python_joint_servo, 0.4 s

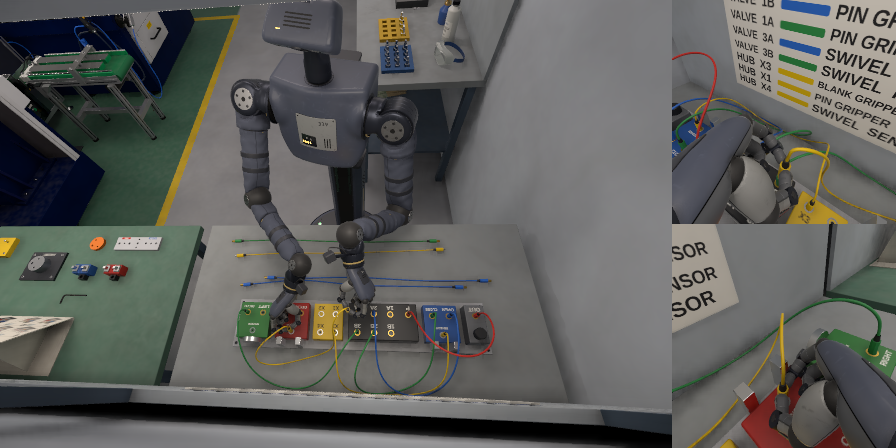R joints 34 -1 -56 73 -22 -70 123, 638 47 64, 52 42 -75, 66 -75 4, 2, tips 19 34 106, 18 57 108, 6 45 63, -10 43 56, -22 42 51. L joints 13 12 -17 123 -19 -92 91, 553 221 196, 59 -26 -77, -41 -91 -1, 2, tips 18 -34 106, 19 -57 108, 6 -45 63, -10 -43 55, -22 -42 50. Torso joints 806. Base. Camera 730 314 1053, -44 -22 -87, -31 95 -8
right.servo_j([0.601, -0.014, -0.972, 1.277, -0.391, -1.217, 2.150])
right.gripper.move(0.002)
right.move_thumb(0.019, 0.034, 0.106)
right.move_index(0.018, 0.057, 0.108)
right.move_middle(0.006, 0.045, 0.063)
right.move_ring(-0.010, 0.043, 0.056)
right.move_little(-0.022, 0.042, 0.051)
left.servo_j([0.233, 0.208, -0.288, 2.147, -0.337, -1.610, 1.589])
left.gripper.move(0.002)
left.move_thumb(0.018, -0.034, 0.106)
left.move_index(0.019, -0.057, 0.108)
left.move_middle(0.006, -0.045, 0.063)
left.move_ring(-0.010, -0.043, 0.055)
left.move_little(-0.022, -0.042, 0.050)
torso.move(0.806)
base.move(0.000, 0.000, 0.000)

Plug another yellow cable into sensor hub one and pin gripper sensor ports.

right.servo_j([0.604, -0.015, -0.966, 1.292, -0.383, -1.236, 2.134])
right.gripper.move(0.000)
right.move_thumb(0.020, 0.053, 0.096)
right.move_index(0.022, 0.039, 0.095)
right.move_ring(-0.010, 0.043, 0.055)
left.servo_j([0.233, 0.208, -0.289, 2.150, -0.338, -1.612, 1.589])
left.gripper.move(0.000)
left.move_thumb(0.019, -0.042, 0.102)
left.move_index(0.020, -0.048, 0.102)
left.move_middle(0.007, -0.045, 0.063)
left.move_little(-0.022, -0.042, 0.051)
